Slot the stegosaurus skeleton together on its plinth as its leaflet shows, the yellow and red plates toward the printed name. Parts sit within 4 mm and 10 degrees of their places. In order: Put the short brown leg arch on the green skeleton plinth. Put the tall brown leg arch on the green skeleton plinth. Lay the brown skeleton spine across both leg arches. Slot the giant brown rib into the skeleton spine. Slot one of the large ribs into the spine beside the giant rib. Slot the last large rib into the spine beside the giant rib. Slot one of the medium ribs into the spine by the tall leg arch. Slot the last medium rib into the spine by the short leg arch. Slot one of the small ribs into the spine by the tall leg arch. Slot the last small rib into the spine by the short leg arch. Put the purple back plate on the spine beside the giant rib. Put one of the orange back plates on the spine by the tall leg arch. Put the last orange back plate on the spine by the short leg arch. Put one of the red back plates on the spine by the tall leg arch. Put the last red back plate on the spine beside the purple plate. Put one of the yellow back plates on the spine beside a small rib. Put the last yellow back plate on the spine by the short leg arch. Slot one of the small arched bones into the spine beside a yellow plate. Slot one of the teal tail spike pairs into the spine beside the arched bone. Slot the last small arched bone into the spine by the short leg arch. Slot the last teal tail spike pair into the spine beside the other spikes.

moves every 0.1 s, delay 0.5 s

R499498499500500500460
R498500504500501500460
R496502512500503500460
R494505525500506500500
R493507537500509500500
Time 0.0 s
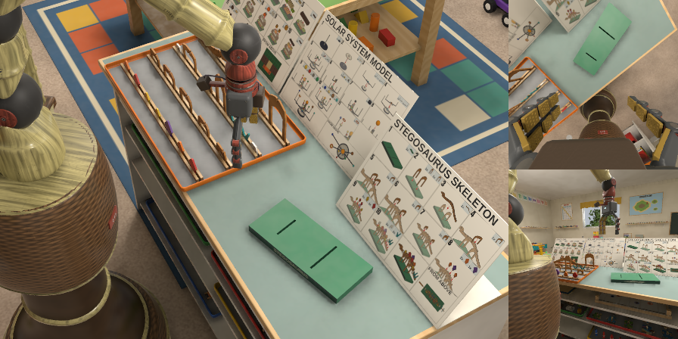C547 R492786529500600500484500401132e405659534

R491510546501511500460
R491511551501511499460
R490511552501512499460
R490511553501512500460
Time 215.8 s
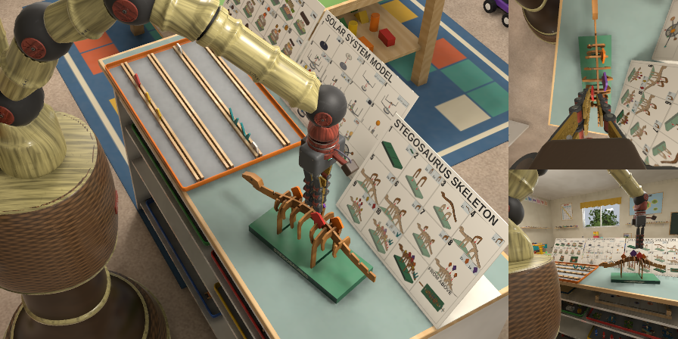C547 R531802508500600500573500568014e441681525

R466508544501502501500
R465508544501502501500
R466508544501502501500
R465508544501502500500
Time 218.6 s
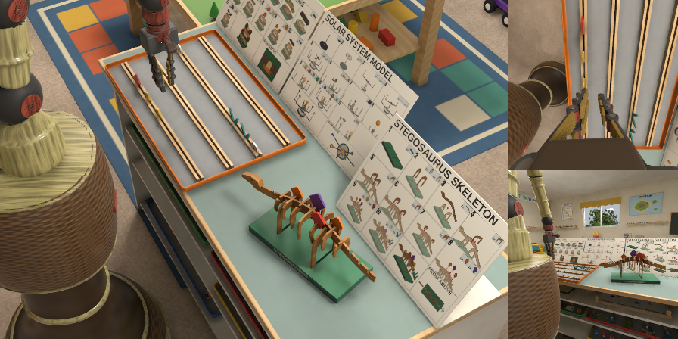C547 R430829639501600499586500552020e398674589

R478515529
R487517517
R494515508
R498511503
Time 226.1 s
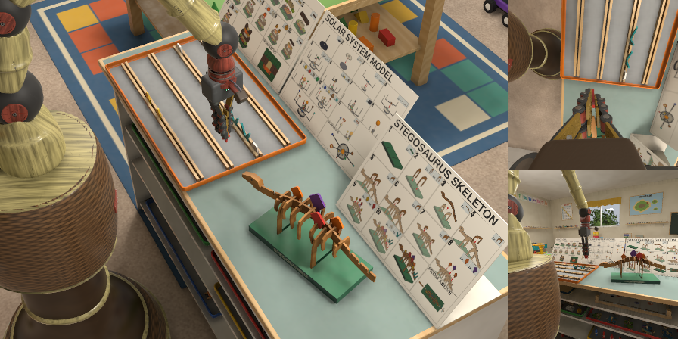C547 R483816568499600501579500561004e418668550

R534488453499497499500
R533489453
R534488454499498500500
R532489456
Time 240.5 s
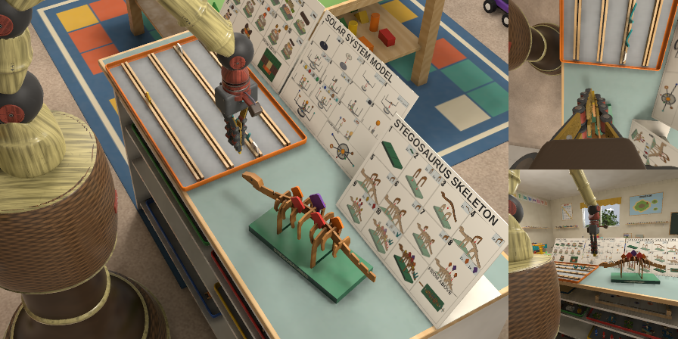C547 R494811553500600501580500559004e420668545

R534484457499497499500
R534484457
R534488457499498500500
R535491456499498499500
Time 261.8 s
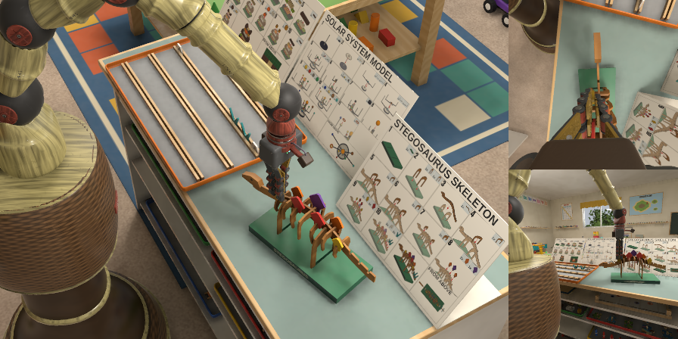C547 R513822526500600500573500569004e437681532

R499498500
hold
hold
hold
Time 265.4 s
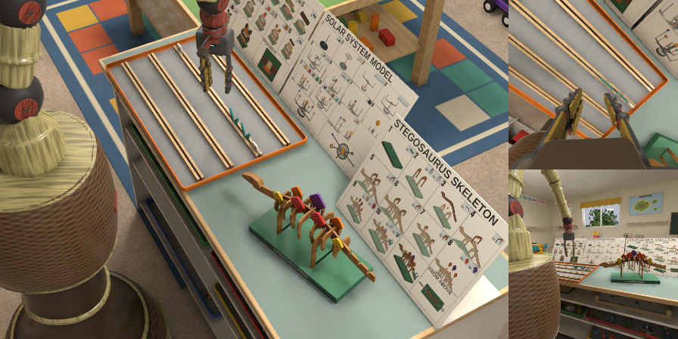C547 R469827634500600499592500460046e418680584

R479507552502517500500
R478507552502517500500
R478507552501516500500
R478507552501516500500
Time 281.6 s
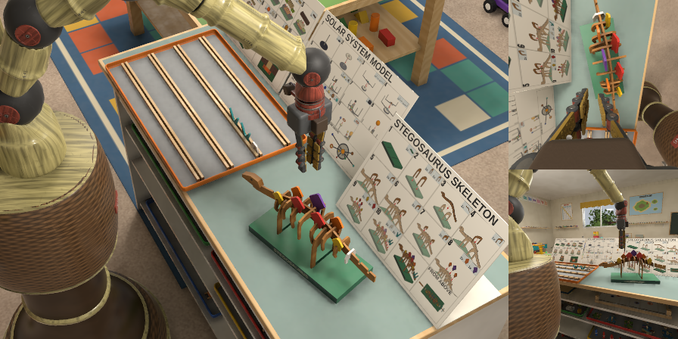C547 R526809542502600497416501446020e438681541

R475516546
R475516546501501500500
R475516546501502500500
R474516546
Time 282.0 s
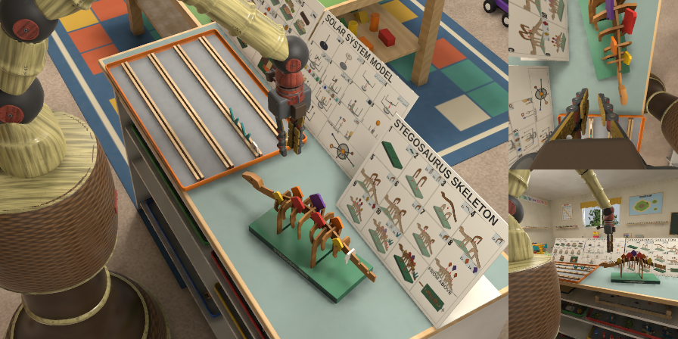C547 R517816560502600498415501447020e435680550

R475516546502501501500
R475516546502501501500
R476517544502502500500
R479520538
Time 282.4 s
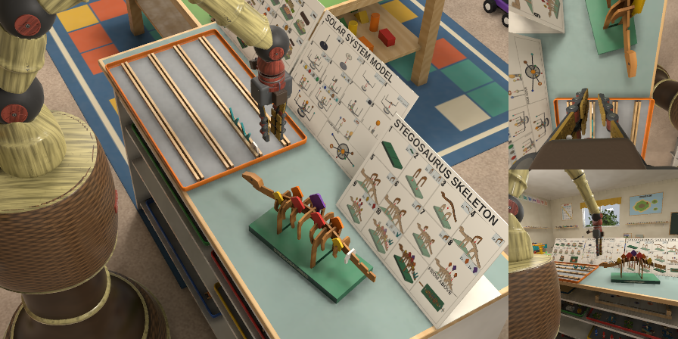C547 R505825582501600498414500449020e433682560

R483521529501501500500
R491519517
R496516506
R498511501
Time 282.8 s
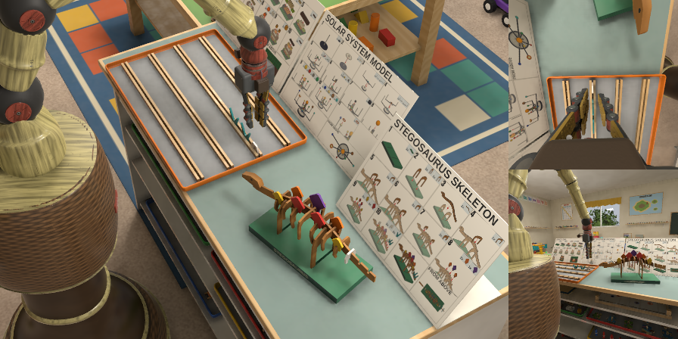C547 R496831600500600499413500451020e432685571

R498506499
R499501499501500500500
hold
hold
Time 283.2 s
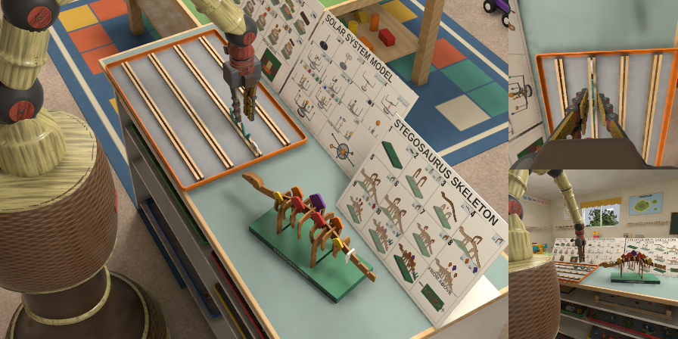C547 R490841611501600499412500452020e433691577

hold
hold
hold
R500498498
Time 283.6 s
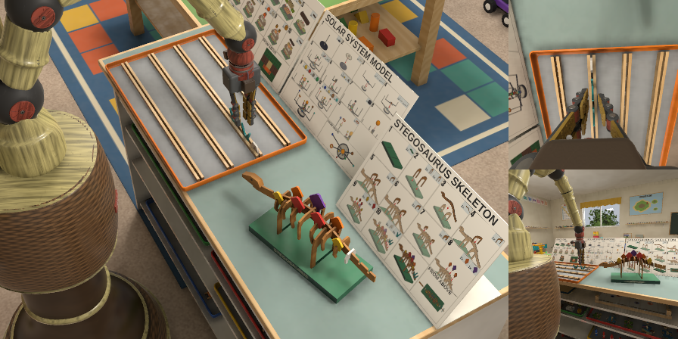C547 R490843611500600500412500452020e434692578

hold
R499498498
hold
hold
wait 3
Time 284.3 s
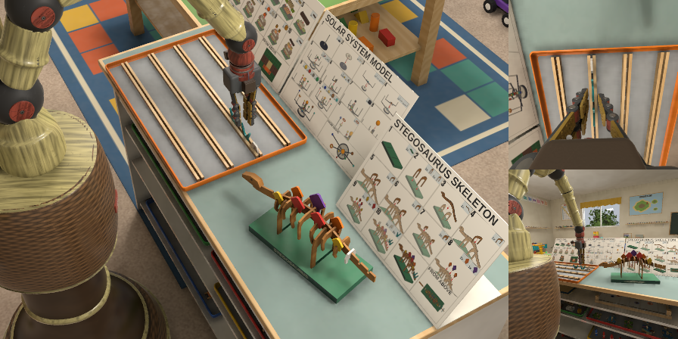C547 R490843610500600500412500452020e434692577

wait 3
R499502499
R500506500
R500510500
R500511500
R498512499
R498510499
R499507499
R499504499
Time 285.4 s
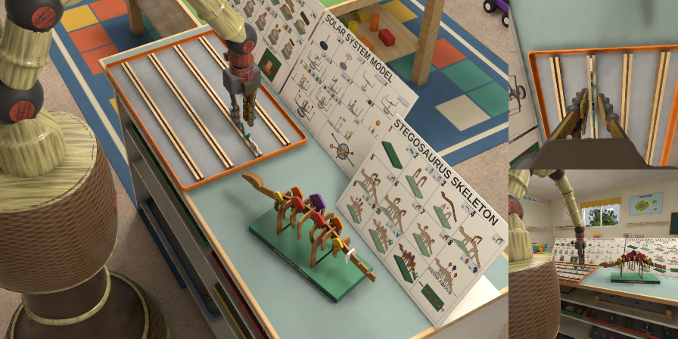C547 R491846611500600500412500452020e435694578

hold
R499499499
R499498499500500500480
hold
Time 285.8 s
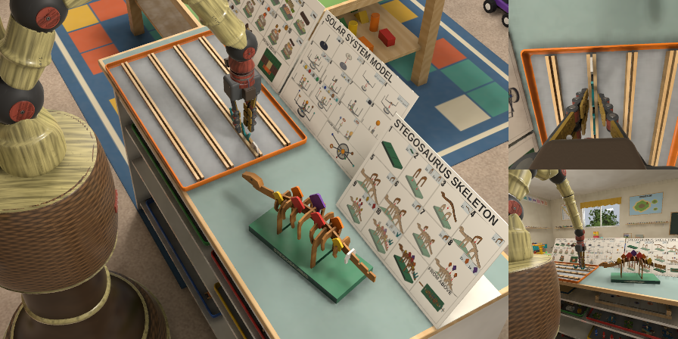C547 R490851611500600500412500452020e437697579

hold
hold
hold
hold
hold
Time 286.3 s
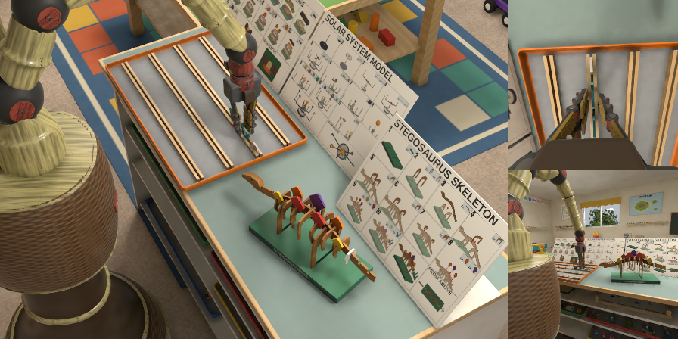C547 R490852611500600500412500452019e438697580

hold
hold
hold
R499490499
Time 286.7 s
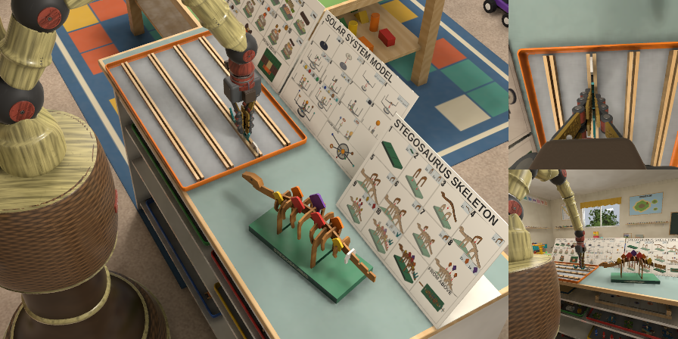C547 R490852611500600500412500452005e438697580

R500481498
R502470494500501500500
R505466489500503500500
R512468477500507500500
R519474465500510501500
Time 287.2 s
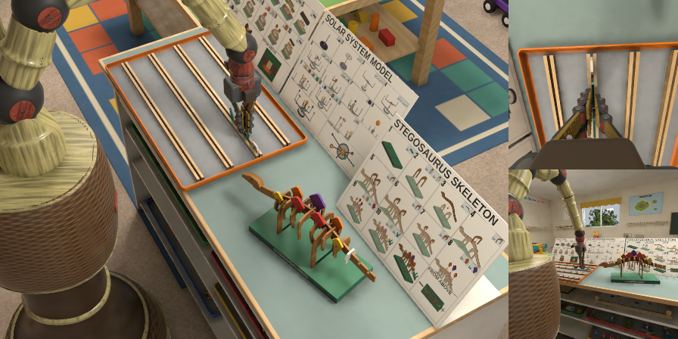C547 R490851611500600500412500452004e437697579

R523478458500511501500
R525479456499512500500
R524479455499513500500
R524479454499513500500
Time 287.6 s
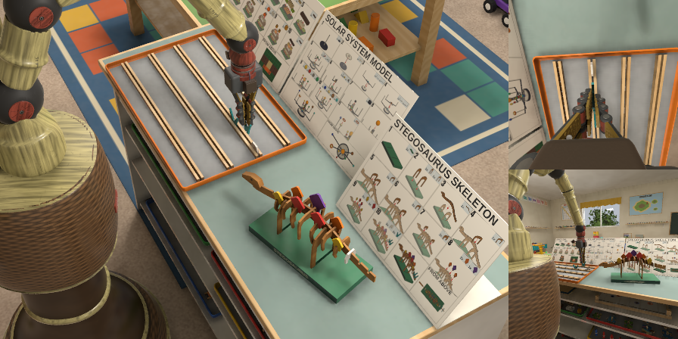C547 R493838606501600500410501457004e434689574

R524478454499513500500
R525478454499513500500
R525478455499512500500
R525479455499512500500
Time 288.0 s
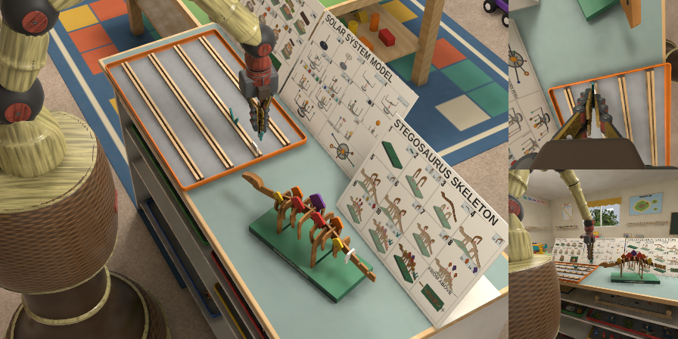C547 R505829586500600501403500475004e436685563

R525479455499513499500
R524480454499513500500
R525478454500513500500
R524478454500513500500
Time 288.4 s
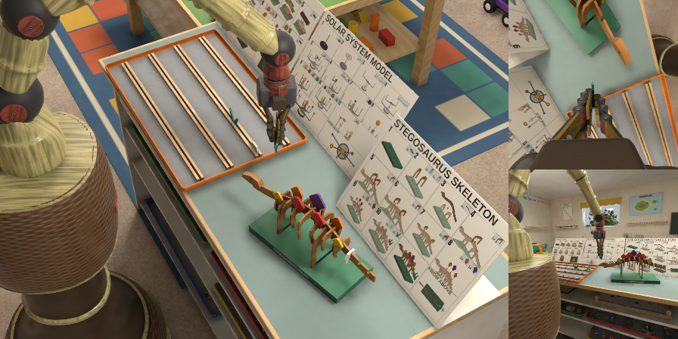C547 R514821569499600501400499492004e438683553

R524479454499513500500
R524479455499512500500
R525479455499512499500
R524481454500513499500
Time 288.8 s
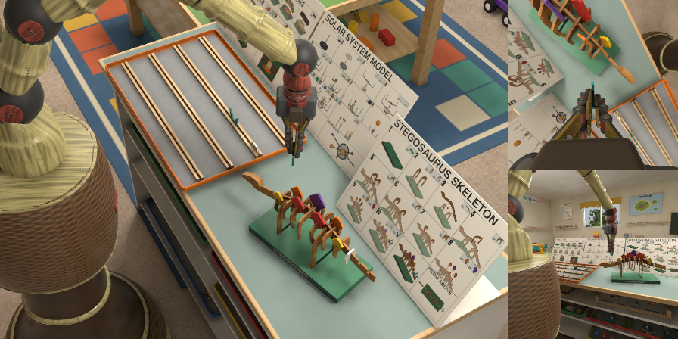C547 R527812548499600501401499513004e441683543

R524486454500513500500
R525493453500513500500
R526501453499514500500
R525508453499514500500
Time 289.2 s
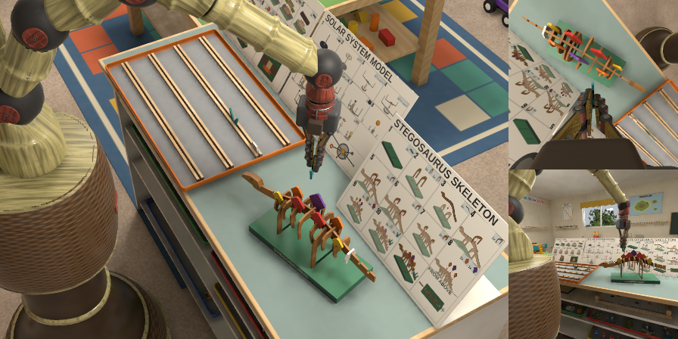C547 R538804529499600501405499531004e445685535

R524515454499513499500
R523519456499512499500
R523521457499512499500
R522522459499512499500
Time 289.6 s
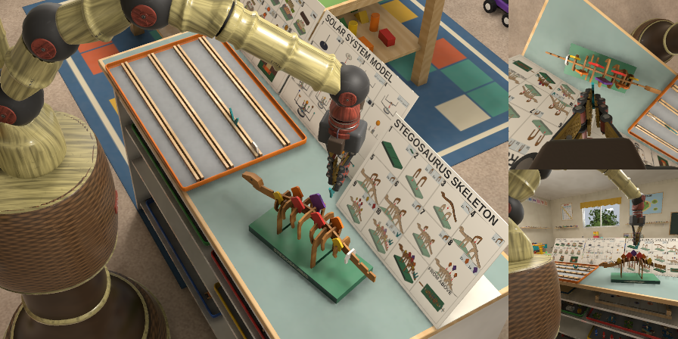C547 R549802509498600501413498549004e452693525

R518524466500510499500
R514525475499508499500
R507521487
R502516496
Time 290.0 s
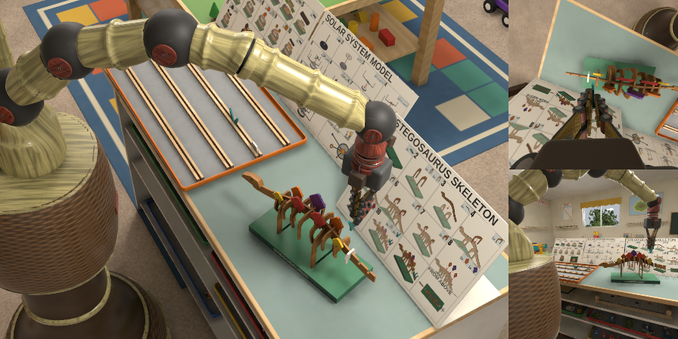C547 R558809492498600501422498563004e462709515

R499509501500500498500
R498506502
hold
hold
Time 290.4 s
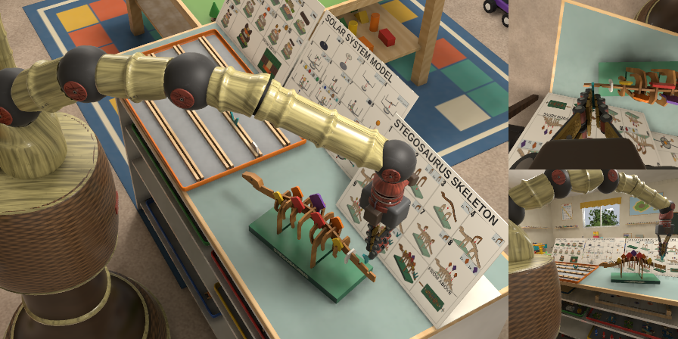C547 R566821480498600501430498571004e468725508

R499498501
hold
hold
hold
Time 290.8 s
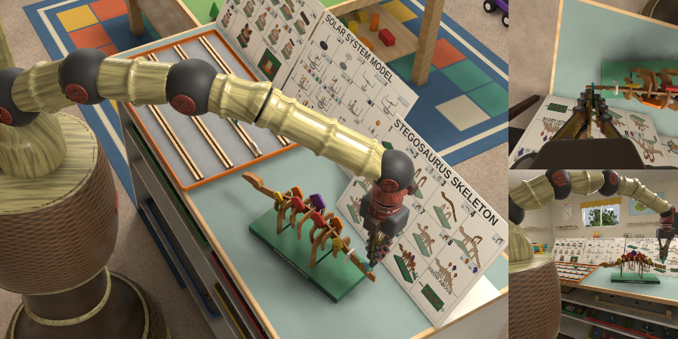C547 R565823480500600502430499571004e468726508

R498498502
R497498503
hold
hold
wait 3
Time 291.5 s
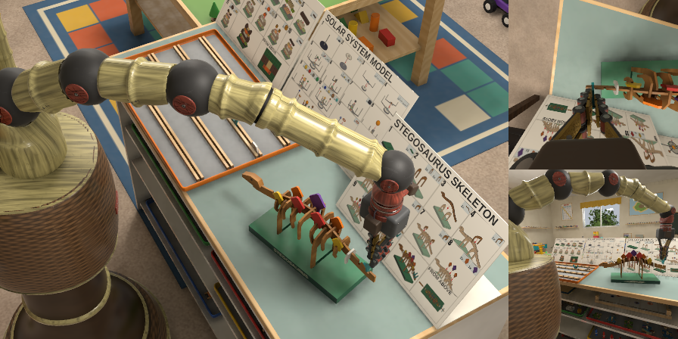C547 R565824481500600502430499571004e468726508

hold
R499499502499501500500
R499500502
R499503502
R499505501
R498506501
R498506501
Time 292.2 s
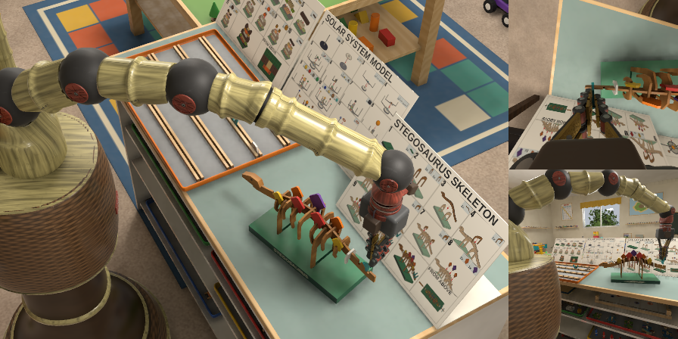C547 R565823481500600501430499572004e468726508

R498504501
R498503501
hold
hold
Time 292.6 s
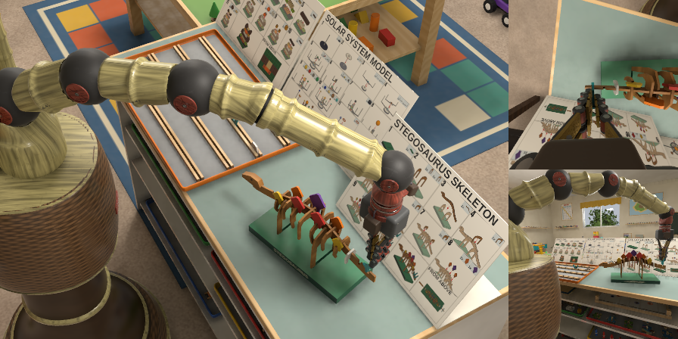C547 R566826481500600501431499572004e468727509

hold
hold
hold
hold
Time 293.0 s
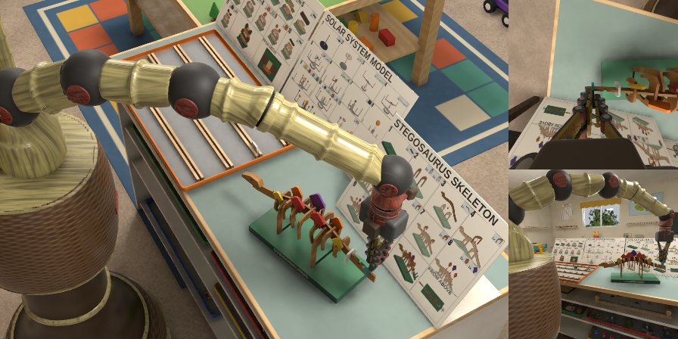C547 R566828481500600501431499572004e469729508

R498499502
R498501502
R498501501
R499500501500500500510
R499499501500500500507
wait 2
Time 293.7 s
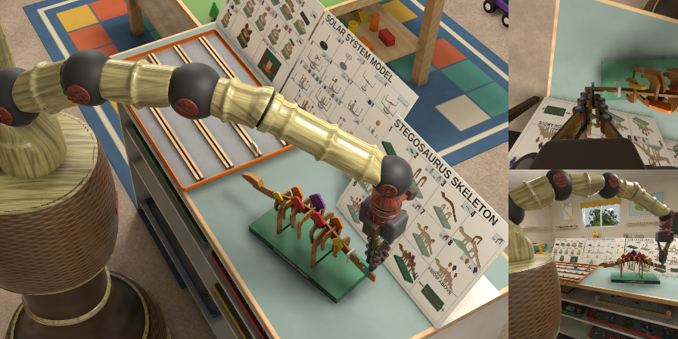C547 R566829481500600501431499572004e469729509

hold
hold
hold
hold
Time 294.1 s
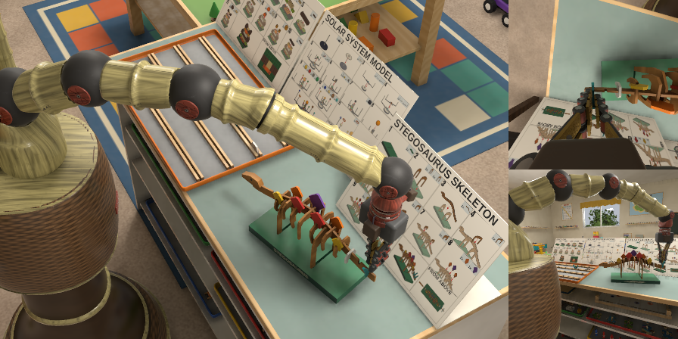C547 R566829481499600501431499572009e469729508

R498489501
R498480501
R498468502500499500500
R496464504500497500533
R494467509500494500500
R490476514500491500500
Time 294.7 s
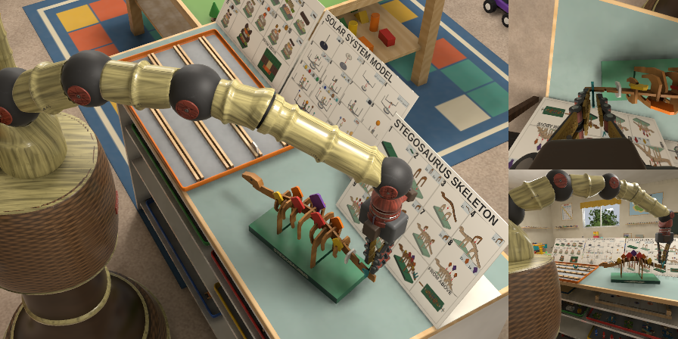C547 R566829481499600501431499572013e469729509

R487484520500486501500
R485486523500483501500
R485487526500481500500
R484486527500481500500
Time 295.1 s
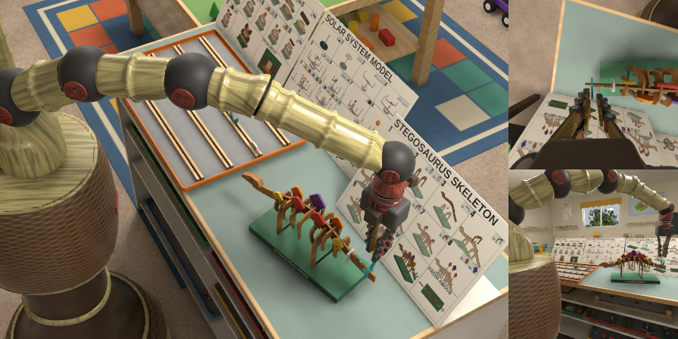C547 R564815483500600501426499568014e466720510

R483486526500481500500
R483486526500481500500
R484487526500480500500
R484487526500481501500
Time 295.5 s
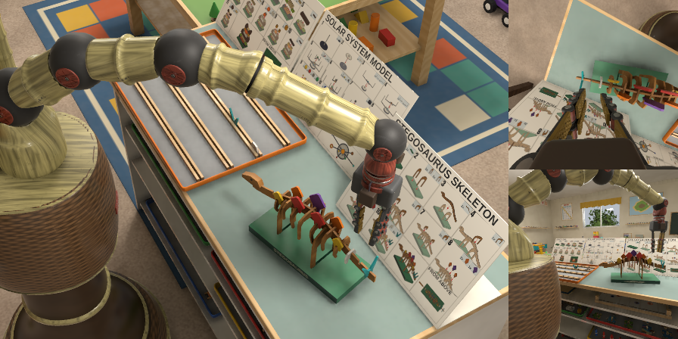C547 R559810493500600500412499547044e462709515

R484487526500481501500
R484488526500481501500
R483492526501481500500
R484495526501481500500
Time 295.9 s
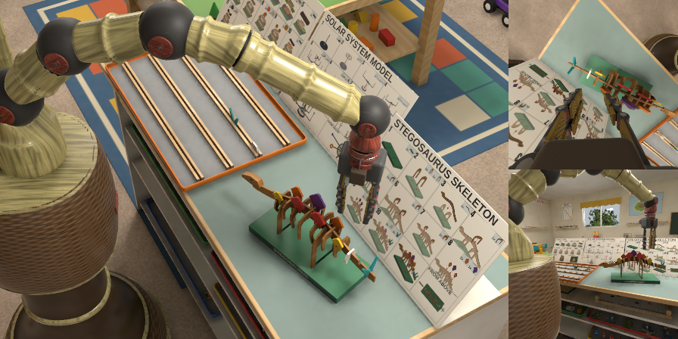C547 R553805502500600500403500524046e456699521

R483499526500481501500
R484501526500481501500
R484505526500481500500
R484508526501481500500
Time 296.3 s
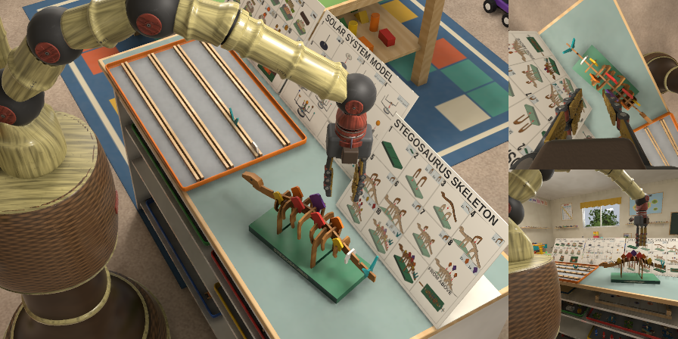C547 R546802513500600500400500496046e450691527

R483510525501481500500
R484509525500481500500
R483511525500481500500
R484510526500481500500
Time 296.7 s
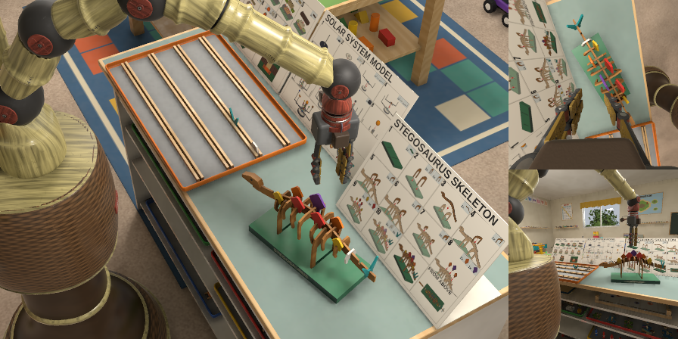C547 R539804525500600499407499465046e446687532

R484511525501481500500
R484511525501481500500
R484512524500481501500
R484512525500481500500
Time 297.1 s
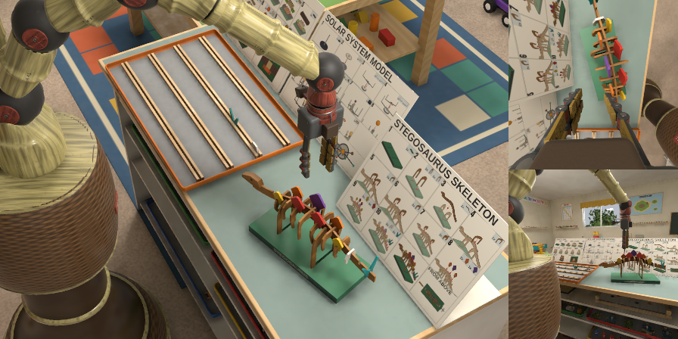C547 R533808535500600499418500443046e443684537

R484511525501481500500
R483511525501481500500
R483512524500481500500
R484512525500480500500
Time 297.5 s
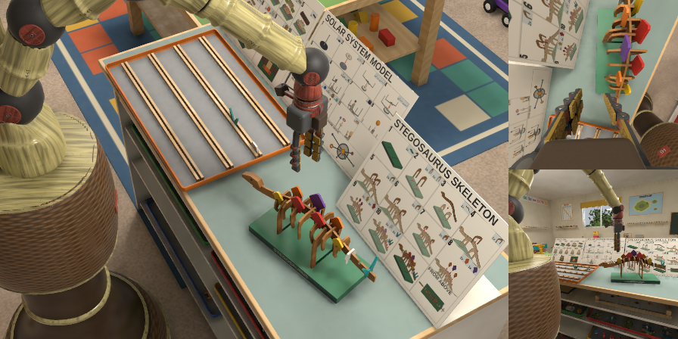C547 R527814546500600499437499422046e441684542

R484511525501480500500
R484511524501481500500
R484511524501481500500
R484512524501481500500
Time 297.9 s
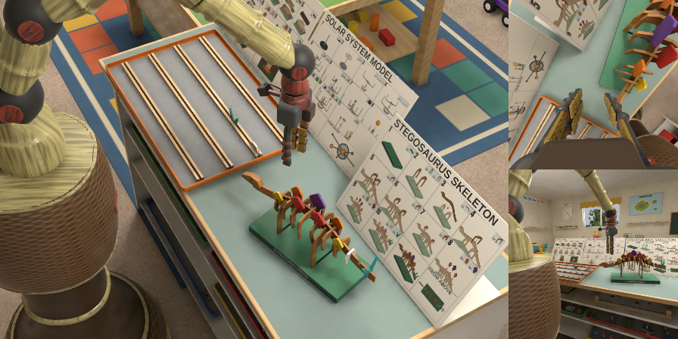C547 R519820558500600499465499406046e439684547

R484512524500481500500
R484512524500481500500
R484511525501481500500
R484511525501481500500
